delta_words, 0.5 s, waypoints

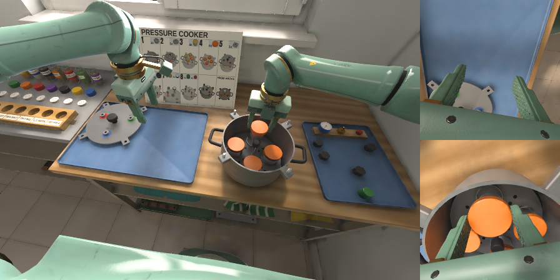R 168 423 364, -2 100 0, 97 2 -26, 57. L -182 341 356, 1 100 1, -26 1 -96, 66. Base. Head 8 54. Camera 1316, 0 81 59, 100 0 0

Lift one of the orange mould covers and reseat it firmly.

R left 2 down 30 tipaway 0 close 10 L up 1 tipaway 0 B500500501
